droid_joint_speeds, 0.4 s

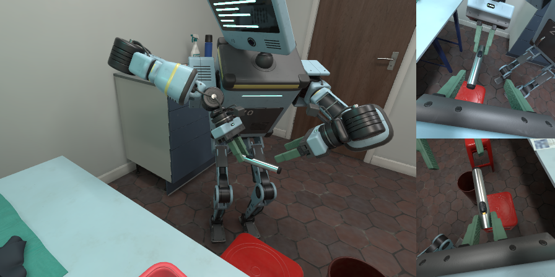R joints -12 127 47 140 70 -36 -131, 455 -142 851, 43 45 -78, 72 -69 0, 23. L joints 109 8 -51 68 -71 102 -67, 517 -37 898, -51 -57 -64, -75 67 0, 80. Torso joints 259. Camera 1066 -348 1222, -89 13 -44, 13 99 3

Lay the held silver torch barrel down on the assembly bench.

[0.37, -0.80, -0.37, 0.04, 0.16, -0.33, -0.50, 1.00, 0.34, 0.08, -0.18, -0.46, 0.26, 0.16, -0.29, 0.27, -0.002]
